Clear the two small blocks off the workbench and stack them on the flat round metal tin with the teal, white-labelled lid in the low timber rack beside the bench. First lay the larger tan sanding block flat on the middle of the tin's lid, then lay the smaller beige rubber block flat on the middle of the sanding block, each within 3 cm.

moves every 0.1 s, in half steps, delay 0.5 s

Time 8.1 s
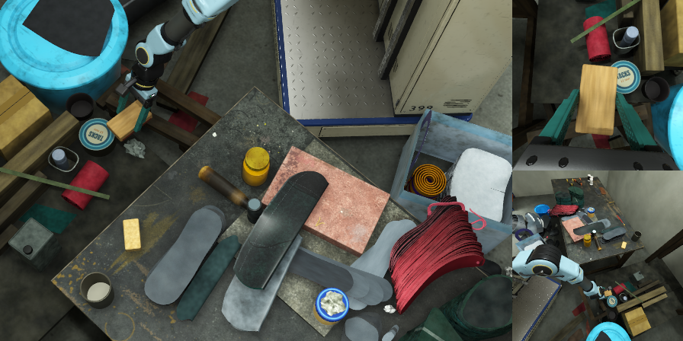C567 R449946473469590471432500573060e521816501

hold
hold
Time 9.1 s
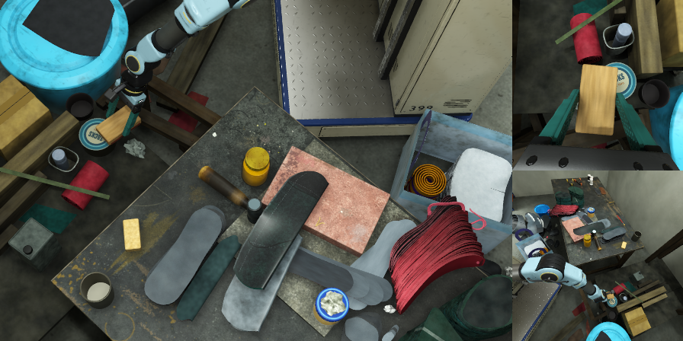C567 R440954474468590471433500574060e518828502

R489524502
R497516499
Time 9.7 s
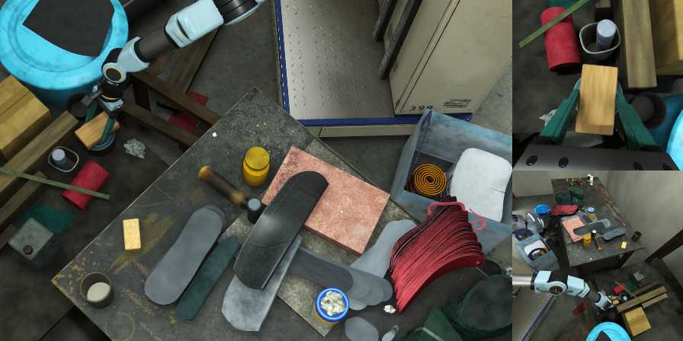C567 R425967476468590471433500574060e515854510

R503504501
hold
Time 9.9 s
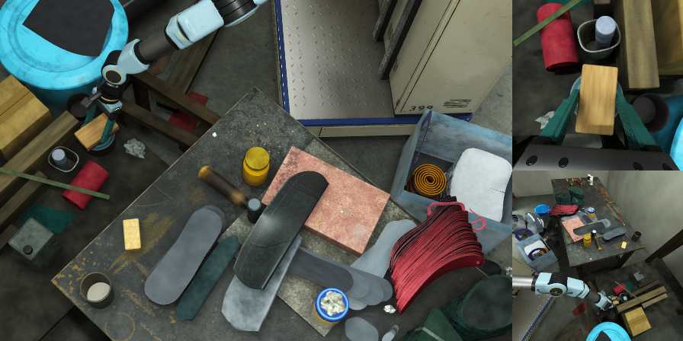C567 R424969476468590471433500574060e515857511

hold
R508488505
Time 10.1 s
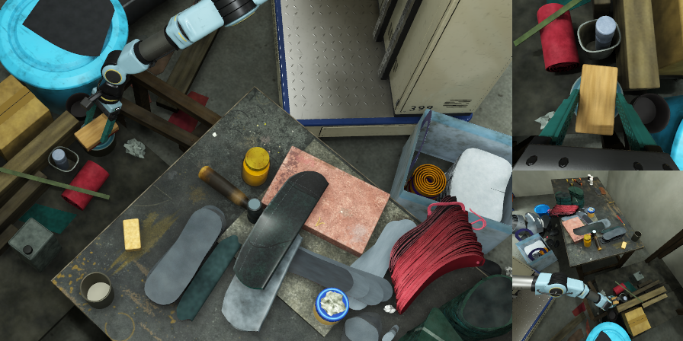C567 R424969476468590471433500574062e515858511

R515470509
R521448510e504420469
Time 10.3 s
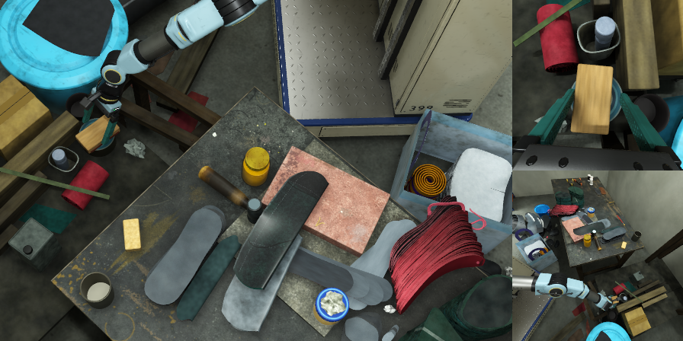C567 R424969476468590471433501574079e515858512

R526442512
R519458507
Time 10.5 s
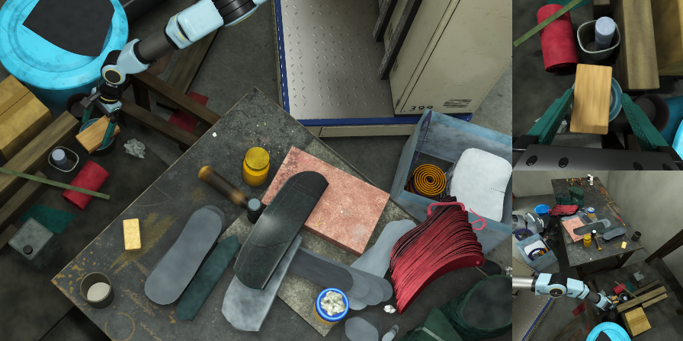C567 R424969476468590471433501574079e515858512

R508484505
hold
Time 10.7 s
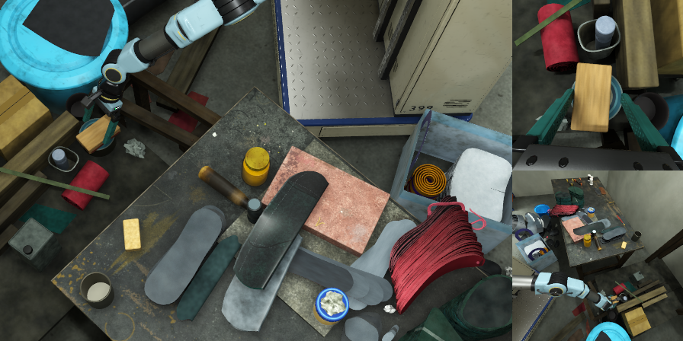C567 R425968476468590471433500574079e515856511

hold
R506476501
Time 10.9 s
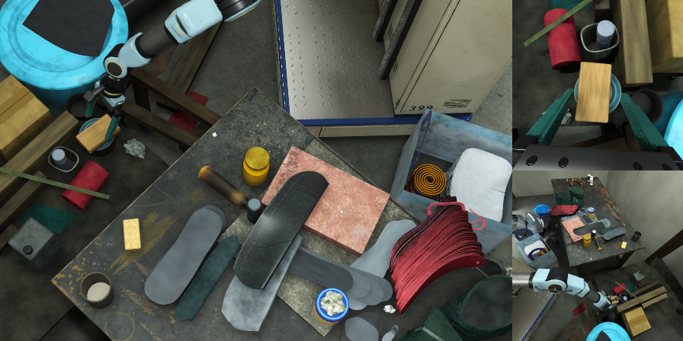C567 R427962478468590471433500574079e515847508

R512448500
R516426492
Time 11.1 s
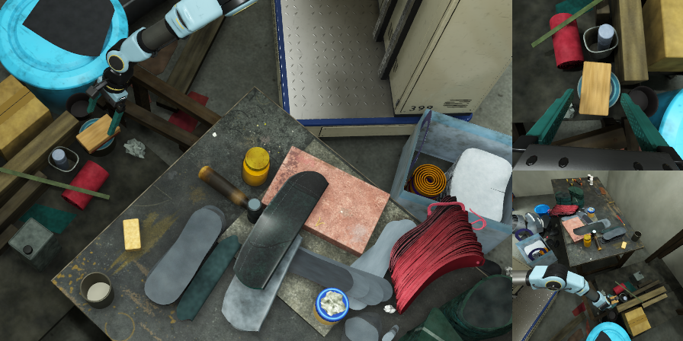C567 R429958478468590471433500574079e515840506

R522416482498498501500
R526408467495490503500
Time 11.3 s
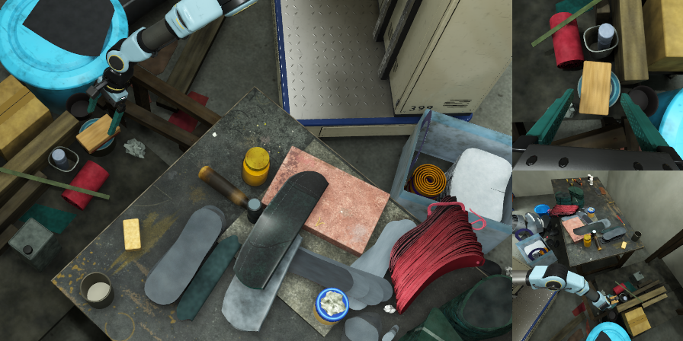C567 R429958478468590471433500574079e515840506

R529406456490484504484
R528408444489482505500e521424499
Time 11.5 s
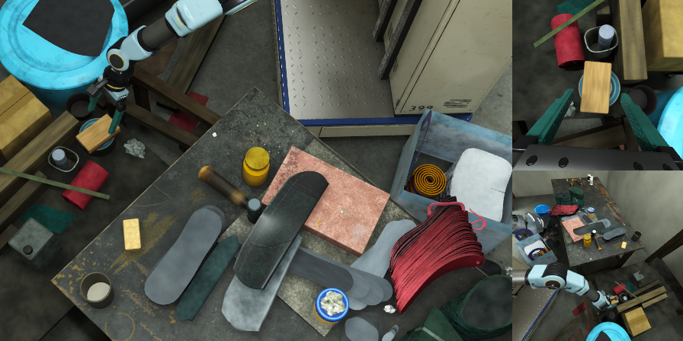C567 R430955478468590471433500574079e515837506

R528412440489480505500
R531416433489478505500
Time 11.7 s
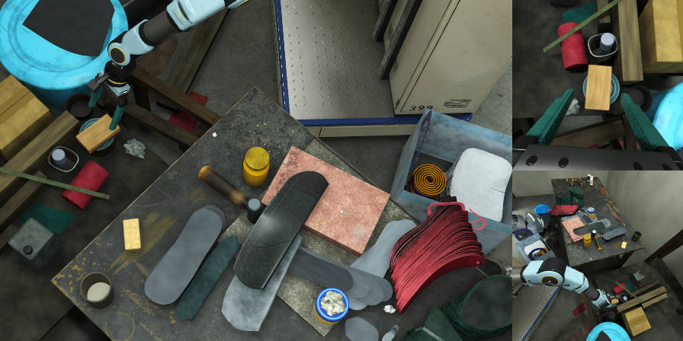C567 R432947477468590471433500574079e517829504

R528418432487480506500
R528422425487480506500
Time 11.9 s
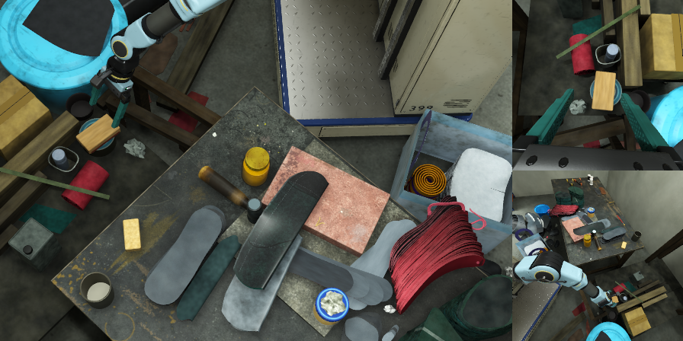C567 R435937473468589467430501571079e518819503

R528424425487478506500
R531428421487478506500
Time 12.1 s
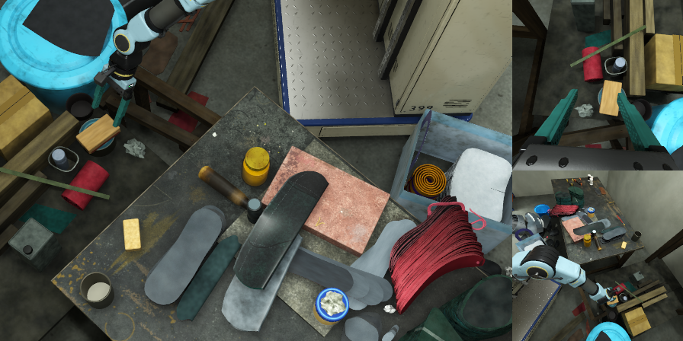C567 R438927466469587461425502566063e520810504

R530430420487480506500e521476492
R530432417487480506500e519484485
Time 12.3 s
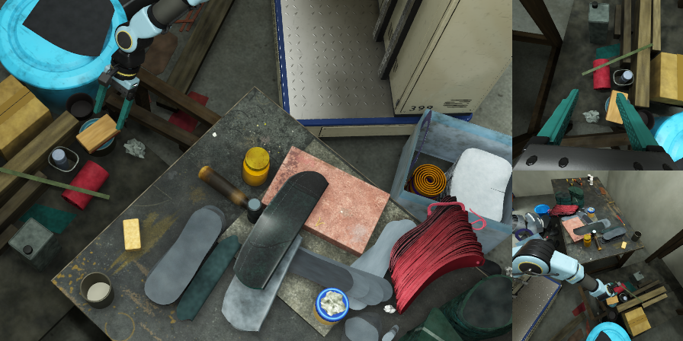C567 R441918459470584455420503559063e523803504

R530434417487478506500
R530436412487478506500
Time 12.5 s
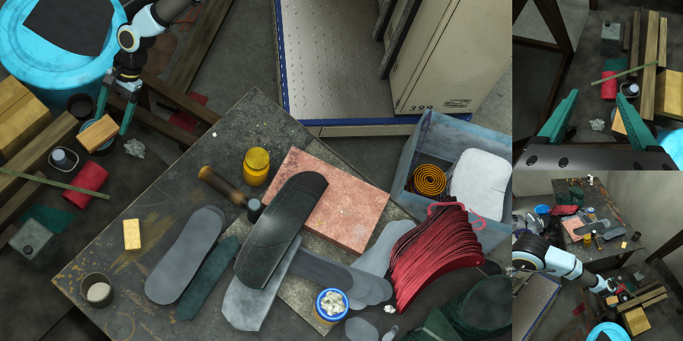C567 R444910451472581449415504553063e525798504

R529442411487480506500
R531446407487480506500
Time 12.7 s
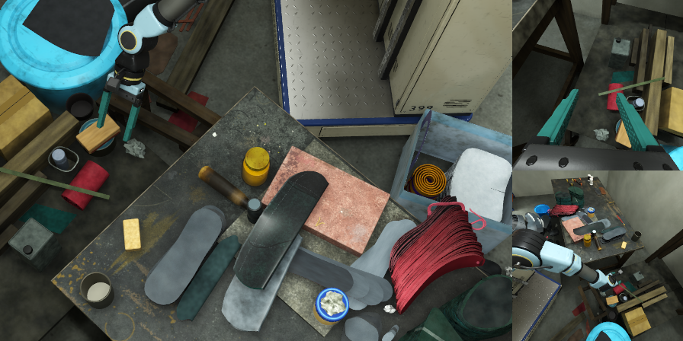C567 R447902442475578443411504545063e527794504

R531450407487478506500
R528456406487478506500
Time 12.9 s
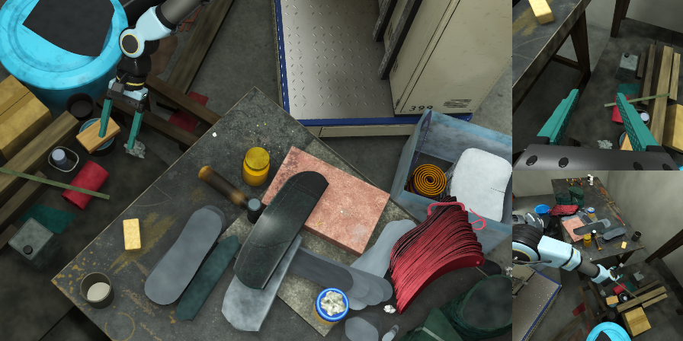C567 R450897435477575439409505540063e530792502

R527466405487480506500
R527478407489484505500
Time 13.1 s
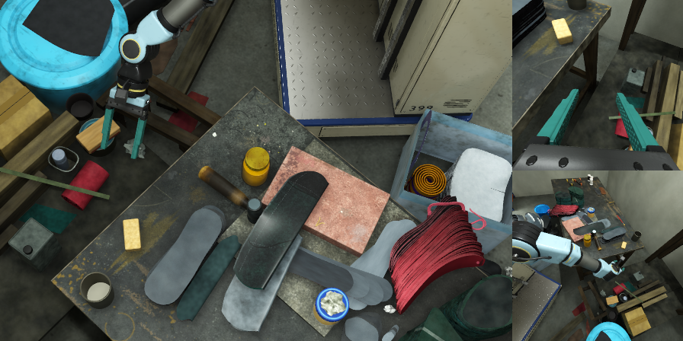C567 R454888423481571432405504530063e531791501

R523494417490488504500
R515514434492492503500
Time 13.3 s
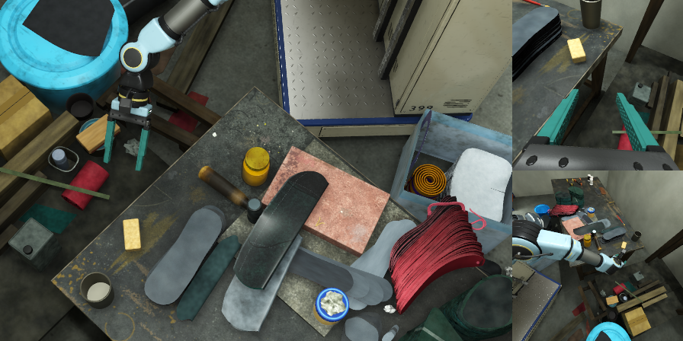C567 R457882412485567427403503522063e532792500

R508526452497496502500
R502518477498498501500
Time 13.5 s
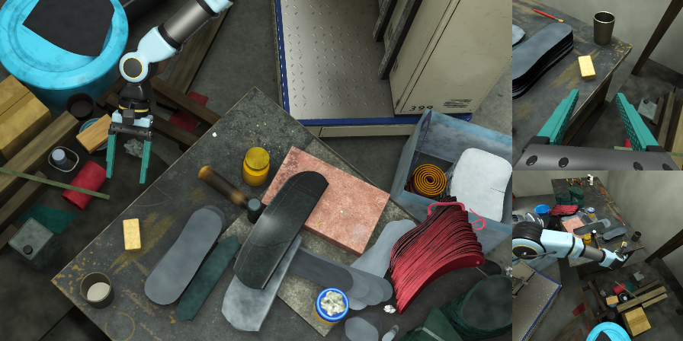C567 R460878402490564423401502514063e532795498

hold
R498496501
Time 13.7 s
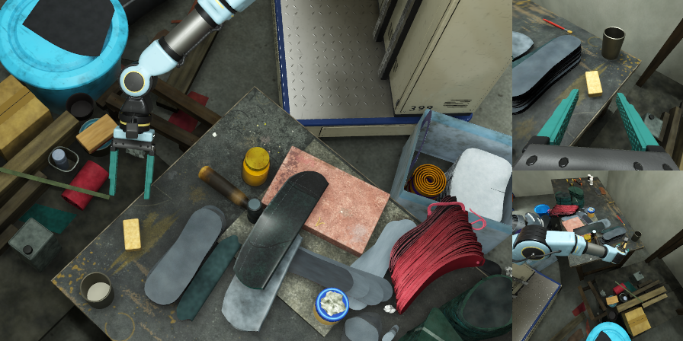C567 R463877392494561421400501509063e532801495

hold
R500502500
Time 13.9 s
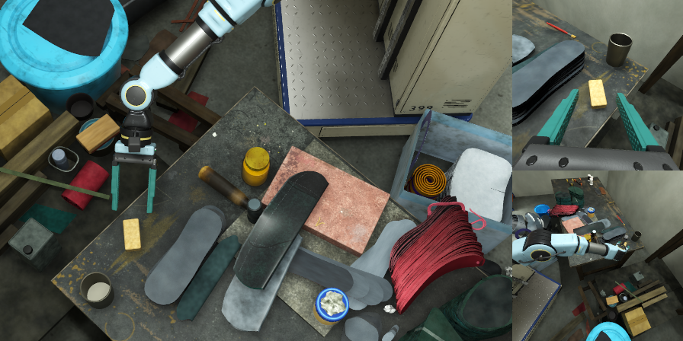C567 R464879385495559419400500506063e532808492

R498518494503502501500
R496536486504502500500
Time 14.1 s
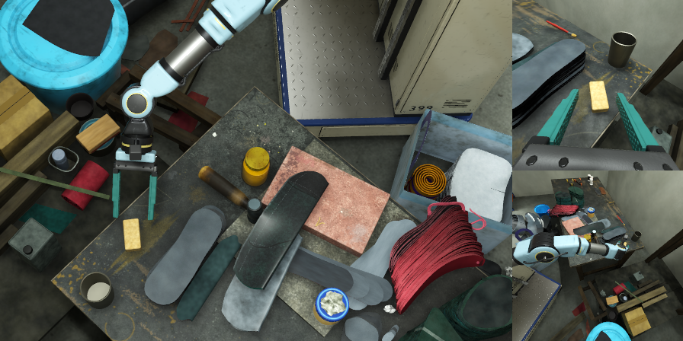C567 R464881383496559419400500505063e531813491

R497542481504502500500
R497540483
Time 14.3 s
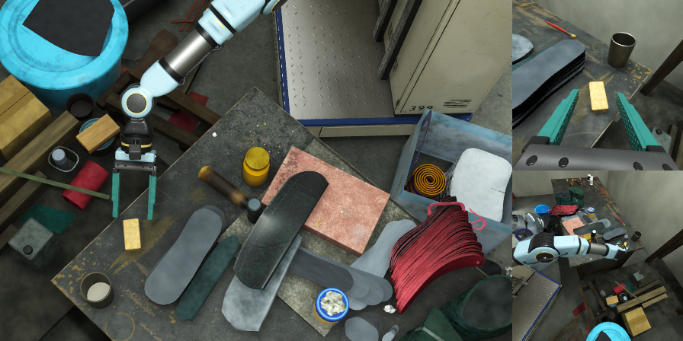C567 R464881383496559419400500505063e531813491

R499530484
R498524489
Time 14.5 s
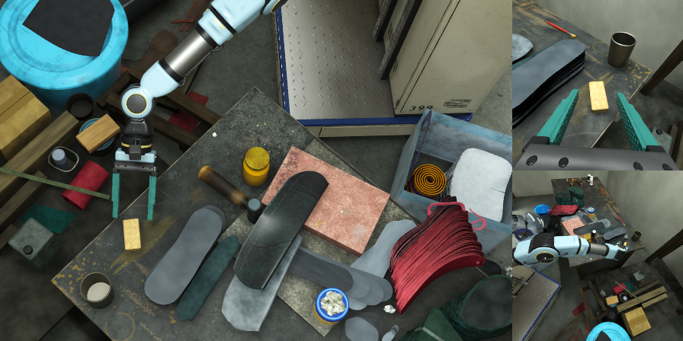C567 R464882383495559419400500506063e531813491

R501510494500500500500
hold
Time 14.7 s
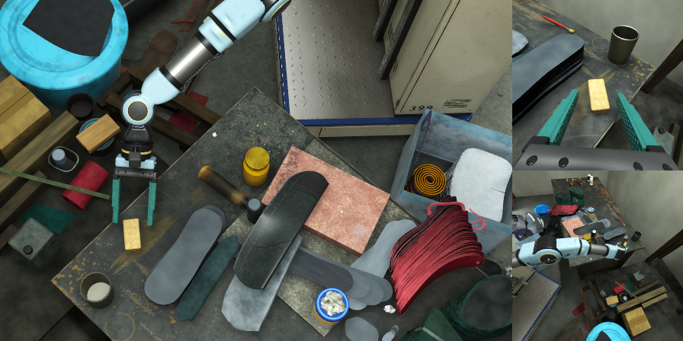C567 R464887381495561421400500506063e531819489

hold
hold
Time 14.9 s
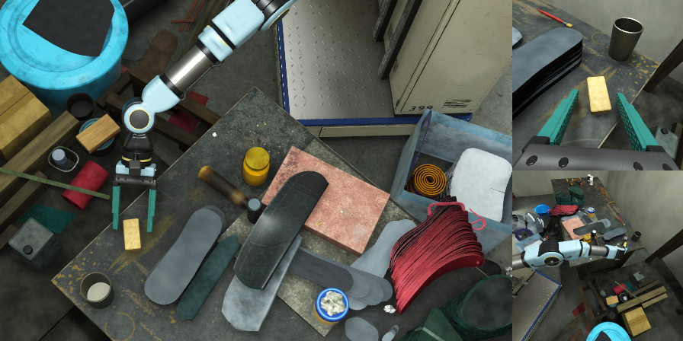C567 R463891379495561421400500507063e531826489

hold
hold
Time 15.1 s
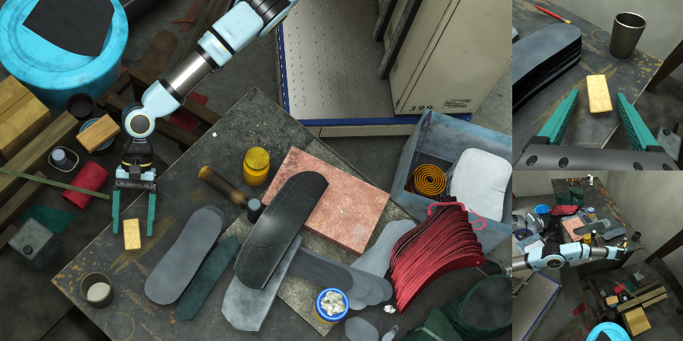C567 R463893378495561421400500507063e530831489

R499496503
hold
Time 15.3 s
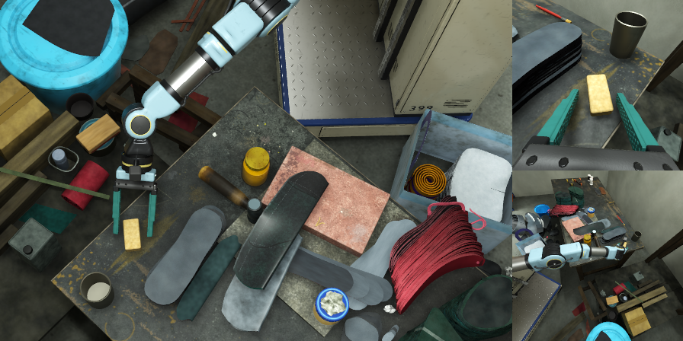C567 R464893378495561421400500507063e530832489

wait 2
R500498500500500500460
R500498500500500500460
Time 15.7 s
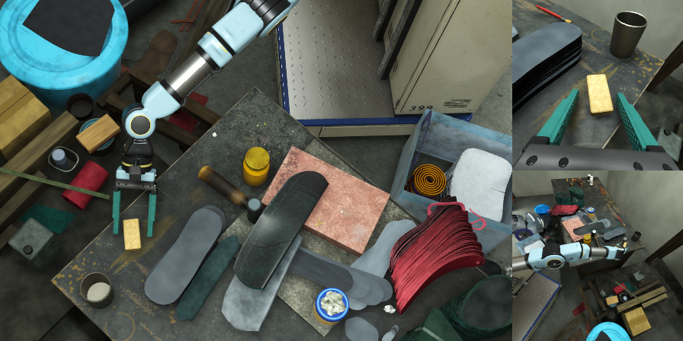C567 R463893378495561421400500507063e530832489

R501498502500500500460
R501496502500500500460
R500498500500500500460
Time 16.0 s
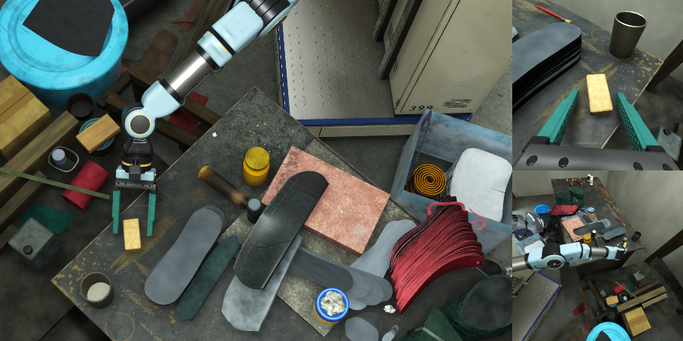C567 R463893378495561421400500507063e530832489

R500498500
R502486506
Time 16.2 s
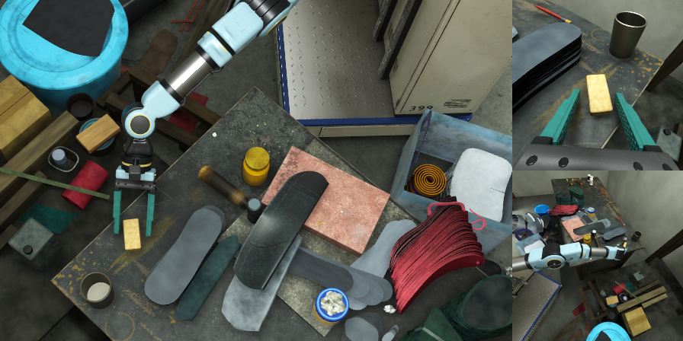C567 R463893378495561421400500507054e530832489

R504464514
R508438523500502500500e519402497
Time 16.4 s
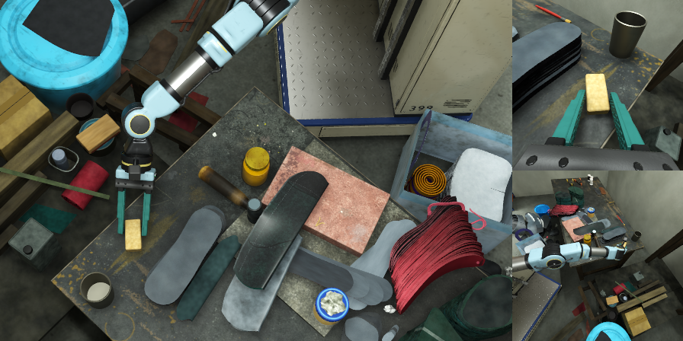C567 R463893378495561421400500507038e530832489

R510422534500504500500
R512416545500508500500
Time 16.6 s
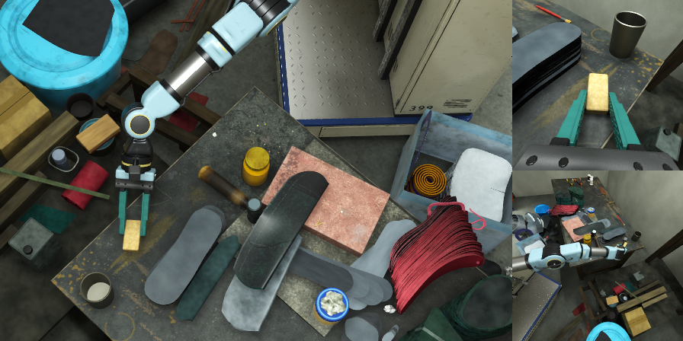C567 R463893378495561421400500507034e530832489

R514418555500512500500
R513426570500516500500
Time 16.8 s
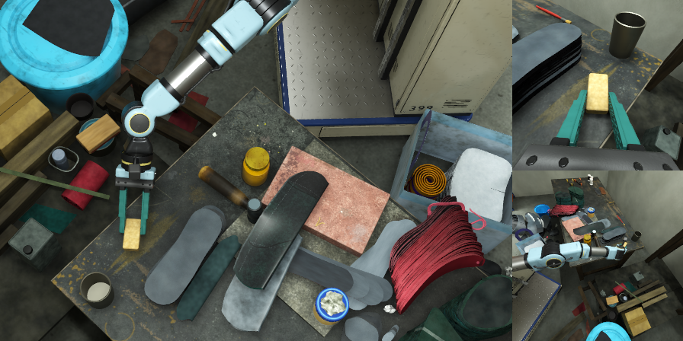C567 R463891379495561421400500507034e530830489

R511442585502518499500
R509472593502518499500e528408544
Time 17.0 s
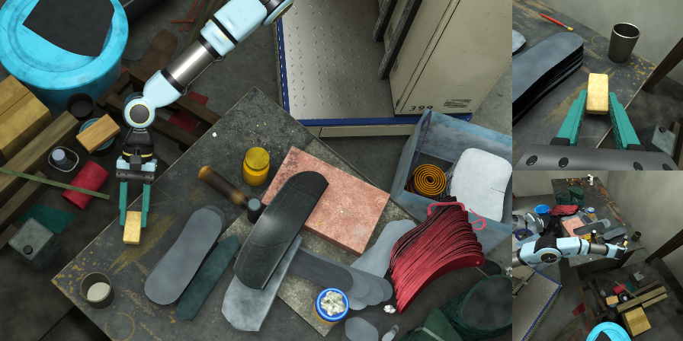C567 R464884382494561421400500508034e532820488

R508500599502518499500e518430543
R503528598500518500500e505452542
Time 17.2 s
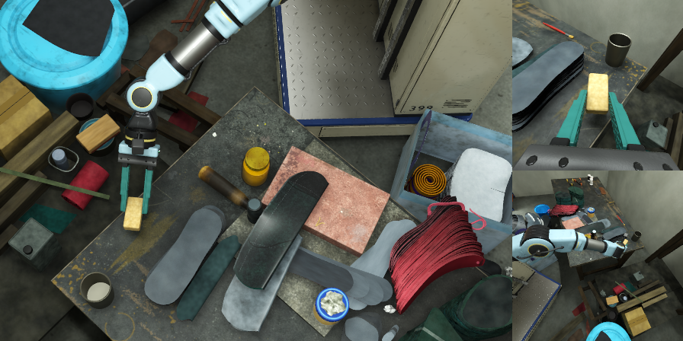C567 R466875387491561421401500512034e535806490

R500546590500518500500e498474530
R500562583500518500500e497492514
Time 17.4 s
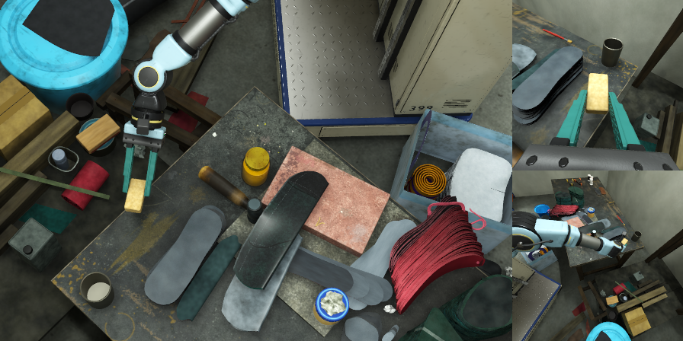C567 R467868395485560422402500518034e538791494

R496570580500518500500e496506498
R494574573500518500500
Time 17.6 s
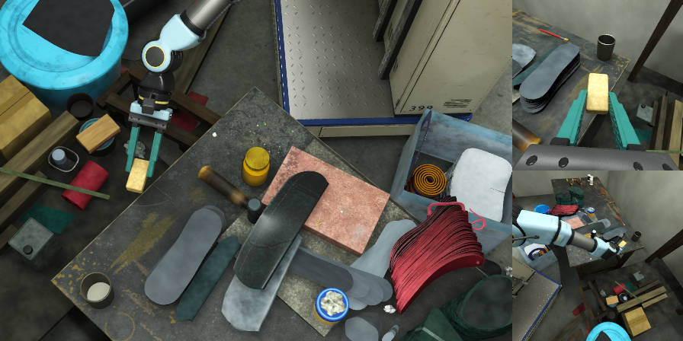C567 R468866406480561423403500525034e541781499

R493576568500518500500
R493580564500518500500
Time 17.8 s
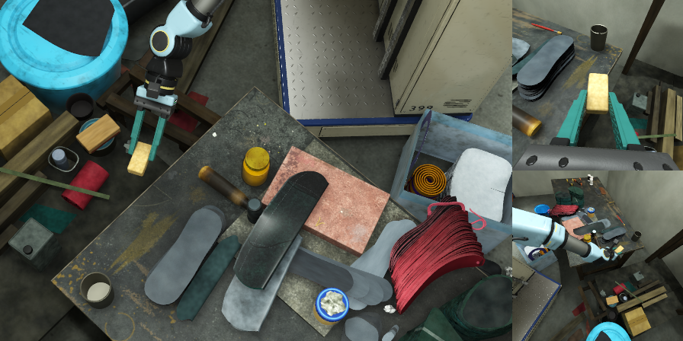C567 R468870416475561425405500531034e542775504

R490582563500518500500
R490584559500520500500
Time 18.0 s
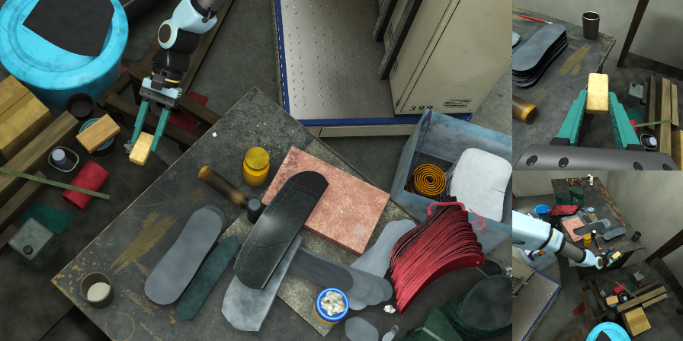C567 R468877425470561427408500538034e542774506

R489584557500520500500
R488586555501518502500
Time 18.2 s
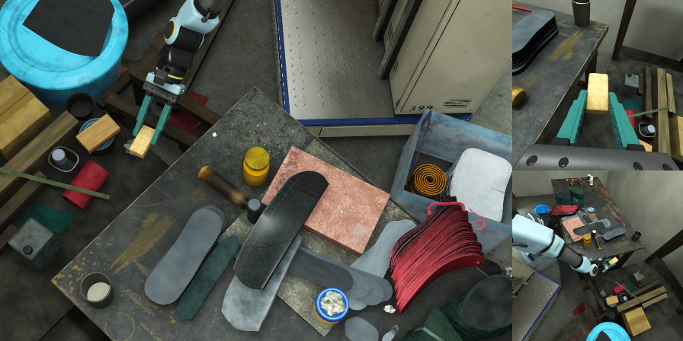C567 R468885433465561429410500544034e541776505

R487588554500518500500
R484590550500518500500e483578473
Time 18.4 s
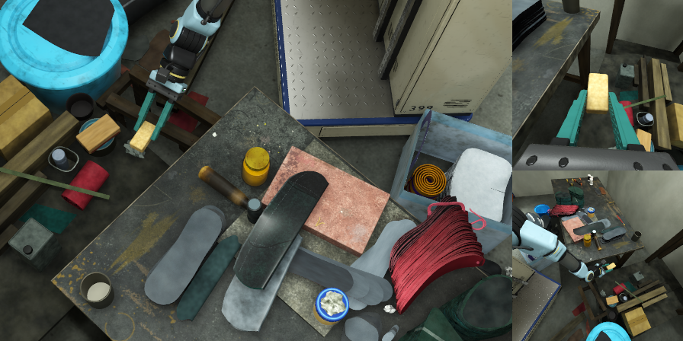C567 R467895440461561431414500550034e540779502

R481586548500518500500
R480584543500516500500
